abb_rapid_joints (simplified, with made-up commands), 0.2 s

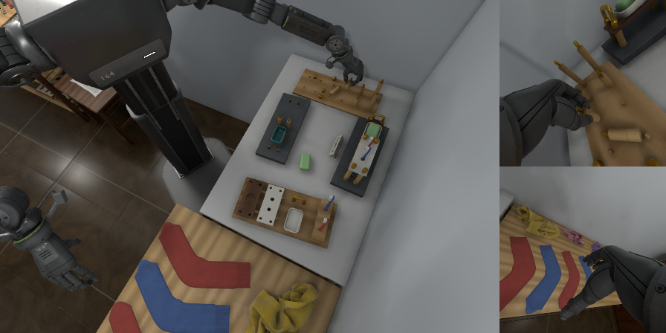R joints -30 128 2 125 46 -28 89, 470 -319 337, 0 0 -100, 100 0 0, 81, tips 13 -10 103, 18 89 104, 3 90 105, -11 90 102, -24 88 86. L joints -17 46 25 54 64 -32 -16, 292 694 60, 0 0 -100, -81 -59 0, 9, tips 13 -29 105, 20 -50 105, 6 -51 106, -8 -34 48, -18 -34 44. Torso joints 922. Base. Camera 748 12 978, -37 15 -92, 54 84 -8
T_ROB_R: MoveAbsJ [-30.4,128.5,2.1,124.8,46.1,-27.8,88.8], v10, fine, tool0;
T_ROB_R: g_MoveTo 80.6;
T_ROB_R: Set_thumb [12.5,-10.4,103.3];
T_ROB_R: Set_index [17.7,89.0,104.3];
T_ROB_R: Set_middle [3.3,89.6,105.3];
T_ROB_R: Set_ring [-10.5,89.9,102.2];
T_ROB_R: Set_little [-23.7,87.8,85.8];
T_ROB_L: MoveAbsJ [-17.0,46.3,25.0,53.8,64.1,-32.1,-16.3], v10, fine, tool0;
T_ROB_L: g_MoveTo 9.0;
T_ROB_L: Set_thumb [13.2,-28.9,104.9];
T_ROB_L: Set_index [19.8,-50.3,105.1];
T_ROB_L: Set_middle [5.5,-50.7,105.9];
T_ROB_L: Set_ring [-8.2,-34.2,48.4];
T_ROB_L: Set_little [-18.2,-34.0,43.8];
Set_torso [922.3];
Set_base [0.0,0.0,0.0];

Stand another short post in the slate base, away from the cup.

T_ROB_R: MoveAbsJ [-30.3,128.4,2.1,124.9,46.0,-27.8,88.8], v10, fine, tool0;
T_ROB_L: MoveAbsJ [-23.9,45.1,28.5,65.3,53.5,-34.7,-0.5], v300, fine, tool0;
T_ROB_L: g_MoveTo 0.0;
T_ROB_L: Set_thumb [13.2,-40.8,101.1];
T_ROB_L: Set_index [18.9,-45.7,103.7];
T_ROB_L: Set_middle [4.9,-43.8,103.0];
T_ROB_L: Set_ring [-8.3,-34.6,47.9];
T_ROB_L: Set_little [-18.0,-34.5,43.4];
Set_base [0.0,-0.1,0.0];
